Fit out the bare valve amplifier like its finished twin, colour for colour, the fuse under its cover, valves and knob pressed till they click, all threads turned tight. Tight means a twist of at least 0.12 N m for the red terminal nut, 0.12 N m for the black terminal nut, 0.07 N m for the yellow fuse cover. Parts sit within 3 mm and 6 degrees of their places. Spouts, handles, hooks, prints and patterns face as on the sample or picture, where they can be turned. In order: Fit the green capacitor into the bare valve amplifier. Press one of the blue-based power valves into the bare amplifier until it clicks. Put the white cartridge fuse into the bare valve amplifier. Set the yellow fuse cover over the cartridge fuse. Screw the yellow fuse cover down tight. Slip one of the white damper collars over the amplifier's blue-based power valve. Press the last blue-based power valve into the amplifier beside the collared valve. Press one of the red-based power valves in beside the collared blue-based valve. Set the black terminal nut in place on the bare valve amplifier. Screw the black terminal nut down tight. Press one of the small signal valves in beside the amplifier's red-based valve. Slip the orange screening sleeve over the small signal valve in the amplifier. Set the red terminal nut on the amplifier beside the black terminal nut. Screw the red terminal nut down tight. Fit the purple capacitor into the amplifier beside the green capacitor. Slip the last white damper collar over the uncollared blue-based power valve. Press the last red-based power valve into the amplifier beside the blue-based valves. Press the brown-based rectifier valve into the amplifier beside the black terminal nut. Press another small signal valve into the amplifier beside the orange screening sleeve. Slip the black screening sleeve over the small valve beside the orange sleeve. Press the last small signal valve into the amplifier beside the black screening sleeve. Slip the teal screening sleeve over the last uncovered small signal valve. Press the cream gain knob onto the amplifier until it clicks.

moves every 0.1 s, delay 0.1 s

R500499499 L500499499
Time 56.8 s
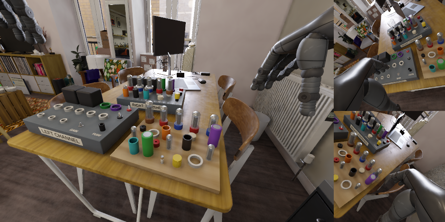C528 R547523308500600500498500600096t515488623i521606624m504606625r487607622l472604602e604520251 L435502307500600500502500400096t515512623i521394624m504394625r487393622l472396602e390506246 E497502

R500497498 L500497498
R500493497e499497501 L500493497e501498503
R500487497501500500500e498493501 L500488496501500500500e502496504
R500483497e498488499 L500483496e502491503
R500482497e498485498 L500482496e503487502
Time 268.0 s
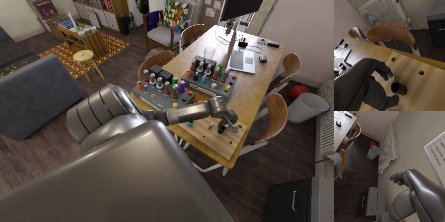C554 R642531255500600500586500551096t515488623i521606624m504606625r487607622l472604602e601523178 L570658335500600500407500464043t515482624i524425625m506424625r490460566l479461559e470623322 E558554

L499515499t500497500i500503500m500502500
L499512499t500492500i500508500m500508500
L499506500t500488500i500512500m500511500
L499502500t500495500i500502500m500502500
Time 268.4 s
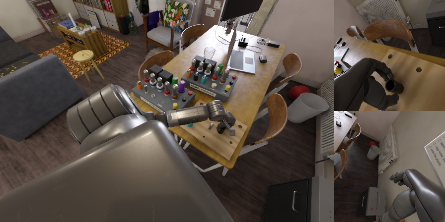C554 R642531255500600500586500551096t515488623i521606624m504606625r487607622l472604602e601523178 L570664335500600499407500464032t515477624i524430625m506429625r490460566l479461559e469624321 E558554

Lt501483496i499507498m500507498r500500498l500500498
Lt503469488i498514495m499513494r500500497
L499500500t504463483i497520493m499519492r500500497l501500497
Lr500500497
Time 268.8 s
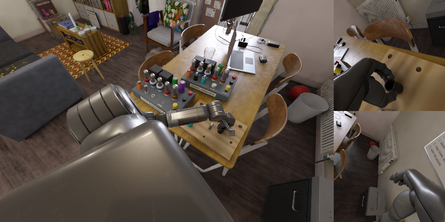C554 R642531255500600500586500551096t515488623i521606624m504606625r487607622l472604602e601523178 L570664335500600500407500464023t515470624i524433625m506432625r490460564l479461558e469624321 E558554

L499498500t504465484i497521493m500520492r500500497l501499498
L498489500t504466485r500500497l500500498
L496477502t503468486i498519494m500518493r500500497l500500498
L490462506t503470488i498517495m500516494l500500498
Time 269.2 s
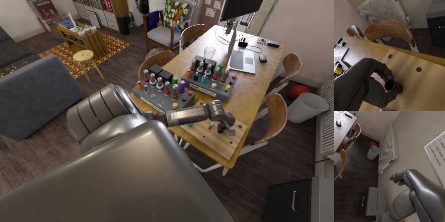C554 R642531255500600500586500551096t515488623i521606624m504606625r487607622l472604602e601523178 L570662335500600500407500464022t515471624i524434625m506433625r490460560l479460555e469624321 E558554

L482454510t503474489i497515495m500515494r500499497l500499498
L470455517500499500500t503477492i497513496m500514495l500499498
L461462522500498501500t503479492i497512496m499513495
L455473526500498501500t503479493i498511497m499512496r500499499l500499499
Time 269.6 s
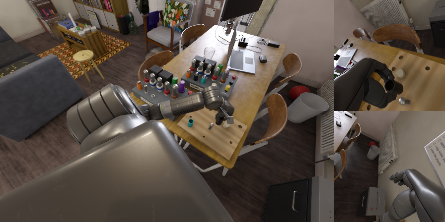C554 R641531255500600500586500551096t515488623i521606624m504606625r487607622l472604602e601523178 L561645340500600500407500463023t515471624i524434625m507432625r490459557l478459552e465620327 E558554

L453479528500498500500l500499499
L450484530500498500500t503478493r499499499e453481509
L449487530500498500500
L450489529500498500500
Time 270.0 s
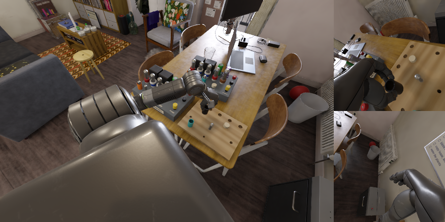C554 R642531255500600500586500551096t515488623i521606624m504606625r487607622l472604602e601523178 L542637352500600500408500461023t515472624i524434625m506433625r490458556l478458551e448613333 E558554

L450488529500497501500t502476492i498512496m500512495r500499499
L450488529
L450488529500498501500e463481490
L450488529500498500500
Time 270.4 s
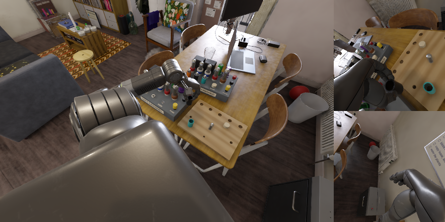C554 R642530255500600500586500551096t515488623i521606624m504606625r487607622l472604602e601523178 L522633365500600500409500458023t515472624i524434625m506433625r490457556l478458551e430603334 E558554

L450488529500497500500t503474491i498512496m499513495
L450488530500497500500
L450488530
L450488530500498501500
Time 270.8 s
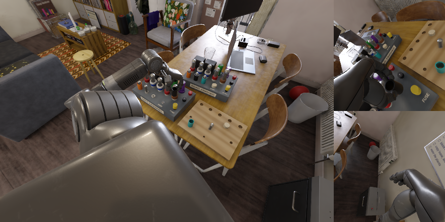C554 R642531255500600500586500551096t515488623i521606624m504606625r487607622l472604602e601523178 L503628377501600500411500455023t515472624i524434625m505433625r490457556l478458551e418598328 E558554

L450488530500497501500
L451489529
L450490529501498501500
L450495529501498501500
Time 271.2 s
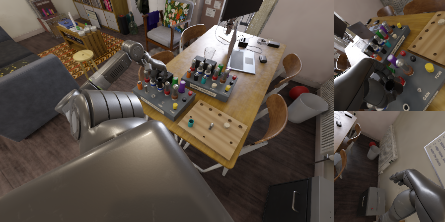C554 R642531255500600500586500551096t515488623i521606624m504606625r487607622l472604602e601523177 L483624390500600499412500452023t515472624i524434625m505433625r490457556l478458551e413596324 E558554

L451502529500497501500
L459513524
L470522518500498500500
L483524510
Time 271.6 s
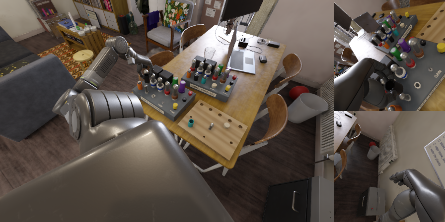C554 R642531255500600500586500551096t515488623i521606624m504606625r487607622l472604602e602523177 L465627401500600499414500450023t515472624i524434625m505433625r490457556l478458551e412595323 E558554

L493520504
L499512500
L501505499
L501501499
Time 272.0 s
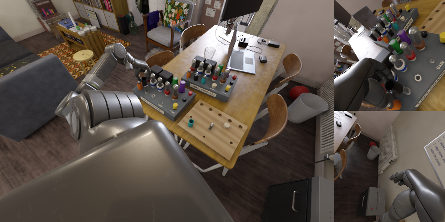C554 R642531254500600500586500551096t515488623i521606624m504606625r487607622l472604602e601523177 L461634403500600500414500449023t515472624i524434625m505433625r490457556l478458551e413597322 E558554

hold
hold
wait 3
L502498499
hold
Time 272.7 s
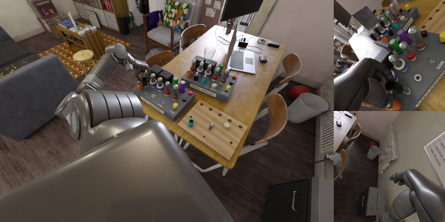C554 R642531254500600500586500551096t515488623i521606624m504606625r487607622l472604602e601523177 L461635403500600500414500449023t515472624i524434625m505433625r490457556l478458551e413597322 E558554

L502498499
L501499499
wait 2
L501501499
L501503498501500500500
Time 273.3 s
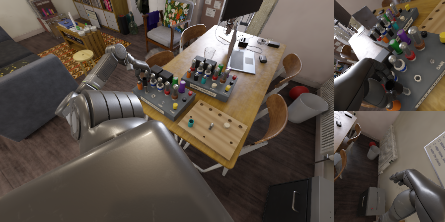C554 R642531254500600500586500551096t515488623i521606624m504606625r487607622l472604602e601523177 L462635403500600500414500449023t515472624i524434625m505433625r490457556l478458551e413597322 E558554

L501505498
L501507499
L501512500
L501516500
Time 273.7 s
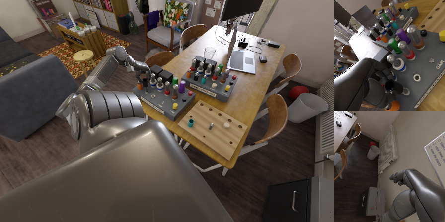C554 R642531254500600500586500551096t515488623i521606624m504606625r487607622l472604602e601523177 L462637403500600500414500449023t515472624i524434625m505433625r490457556l478458551e413598321 E558554

L500518499
L501519499
L501519499
L501518499
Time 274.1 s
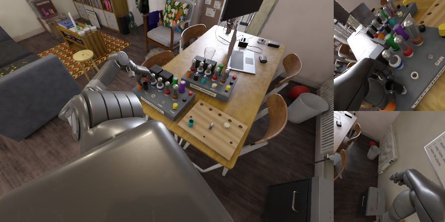C554 R642531254500600500586500551096t515488623i521606624m504606625r487607622l472604602e601523177 L462645403500600500414500449023t515472624i524434625m505433625r490457556l478458551e415601321 E558554

L500513499
L500509499
L500506499
L499507499
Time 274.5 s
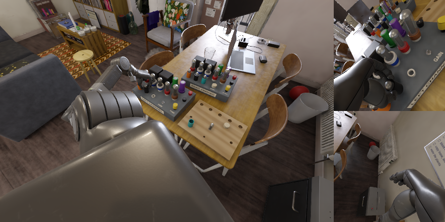C554 R642531254500600500586500551096t515488623i521606624m504606625r487607622l472604602e601523177 L462651403500600501414501449023t515472624i524434625m505433625r490457556l478458551e416603320 E558554

L499508499
L499508499t502474490i498513496
L500507498
Lt502473490i498514496m501513495
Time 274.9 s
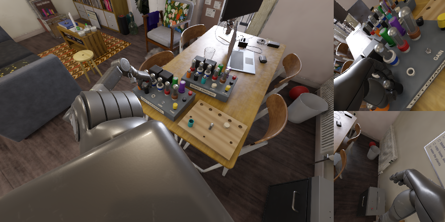C554 R642531255500600500586500551096t515488623i521606624m504606625r487607622l472604602e601523178 L462652404501600501414501449023t515472624i524434625m505433625r490457556l478458551e416603320 E558554

L499506499t502472490m501514494
L499506499t503471489
hold
L500505499t501485496i499507498m500507498
L500502499500500500500t499500500i499500500m499500500
L500500499t500501500i500499500m500499500
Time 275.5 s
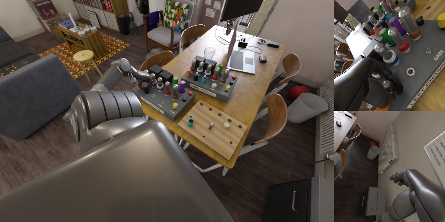C554 R642531255500600500586500551096t515488623i521606624m504606625r487607622l472604602e601523178 L462653404501600501414501449024t515472624i524434625m507433625r490457556l478458551e417603320 E558554

L500500499t500501500i500498500m500499500
L500499499t500501500i500498500m500498500
L501498499t500502500i500497500m500497500
L501492499t500508500i500494500m500493500r500500503l500501503
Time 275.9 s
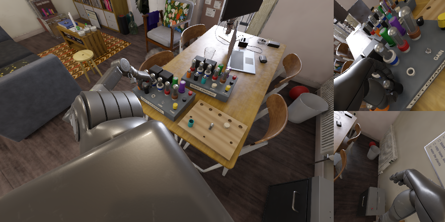C554 R642531255500600500586500551096t515488623i521606624m504606625r487607622l472604602e601523177 L462653403501600501414501449029t515475624i523431625m506430625r490457556l478458551e416604319 E558554

L501482499t500506500m500495500r500501503
L501468498t501500500i500501500m500502500r500502507l501502506
L502456498r500501504
L508448495r500500504l500500503
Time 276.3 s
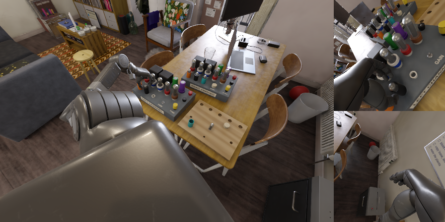C554 R642531254500600500586500551096t515488623i521606624m504606625r487607622l472604602e601523177 L462644403501600501414501449036t515479624i524428625m506427625r490459561l478460556e415602320 E558554

L517448489r500500502l500500502
L528457481r500500502
L539470475r500500502
L546486470t500499500l501500501e500498502
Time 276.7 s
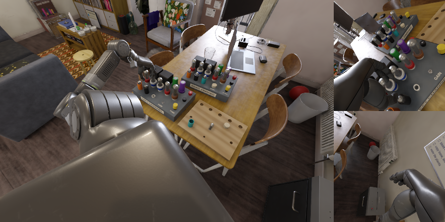C554 R642531254500600500586500551096t515488623i521606624m504606625r487607622l472604602e602523177 L470626398501600502414501449032t515477624i524430625m506430625r490459564l478461558e412597321 E558554

L548498469r500501501
L548506468r500501501
L548510469
L548511469
